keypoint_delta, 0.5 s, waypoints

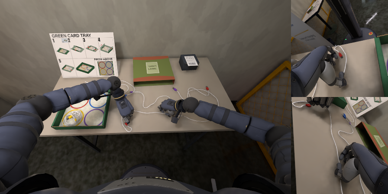R 120 666 352, 0 100 1, -76 -1 65, 3, tips 17 34 106, 18 60 108, 6 44 75, -10 40 66, -21 39 59. L -122 649 318, -1 100 3, -52 -4 85, 30, tips 16 -16 107, 16 -78 108, 6 -43 74, -10 -40 66, -21 -39 59. Base. Head 0 54. Camera 1462, 0 81 58, 100 0 0

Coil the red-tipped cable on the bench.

R500503500504500497497500503t500500500i500502502m500500499r500500500l500500500 L512500465535502496475499497t501495499i501505500m500500500r500500500l500500500 B500500499
